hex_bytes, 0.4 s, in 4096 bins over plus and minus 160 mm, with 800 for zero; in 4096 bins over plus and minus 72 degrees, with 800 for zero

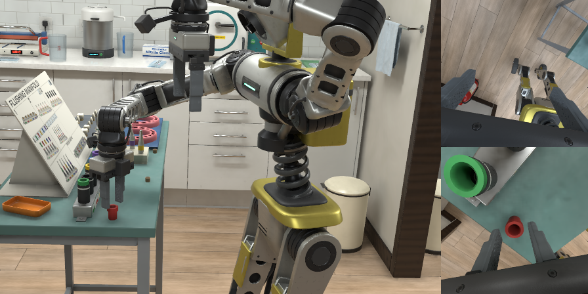R -242 576 1326, 0 100 0, 52 0 86, 39. L -51 236 1029, 0 100 0, -30 0 95, 110. Base. Camera 626, 1 30 95, 100 -5 0

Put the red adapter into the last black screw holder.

7FD7FF8947FE7FF80FA46800800800800800800000800800800
